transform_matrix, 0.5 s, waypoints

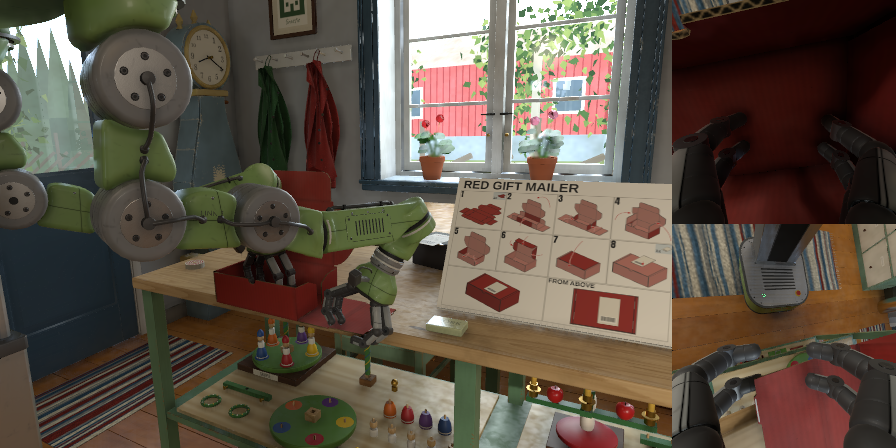R 435 -285 -1, -29 41 -86, 17 91 38, 44, tips 18 -30 131, 18 30 131, -18 30 130, -18 -30 130. L 536 -20 17, 1 -1 -100, 22 97 -1, 83, tips 19 49 147, 18 -50 146, -18 -49 147, -18 49 146. Base. Camera -316 -735 403, 83 51 -21, 52 -86 -3
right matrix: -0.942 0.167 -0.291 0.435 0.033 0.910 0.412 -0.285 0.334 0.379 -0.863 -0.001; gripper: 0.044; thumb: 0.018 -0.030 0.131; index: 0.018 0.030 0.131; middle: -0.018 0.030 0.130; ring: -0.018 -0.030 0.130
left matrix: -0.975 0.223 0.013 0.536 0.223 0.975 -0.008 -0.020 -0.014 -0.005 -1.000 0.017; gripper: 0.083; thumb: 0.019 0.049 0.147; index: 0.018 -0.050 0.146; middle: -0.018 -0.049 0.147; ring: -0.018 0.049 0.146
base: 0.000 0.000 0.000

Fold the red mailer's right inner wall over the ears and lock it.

right matrix: -0.953 0.141 -0.269 0.454 0.030 0.925 0.378 -0.257 0.302 0.352 -0.886 0.068; middle: -0.018 0.031 0.130; ring: -0.018 -0.031 0.130
left matrix: -0.977 0.215 -0.007 0.530 0.215 0.977 0.007 -0.016 0.009 0.005 -1.000 -0.012; gripper: 0.068; thumb: 0.018 0.050 0.147; index: 0.018 -0.038 0.149; middle: -0.018 -0.048 0.147; ring: -0.018 0.038 0.148
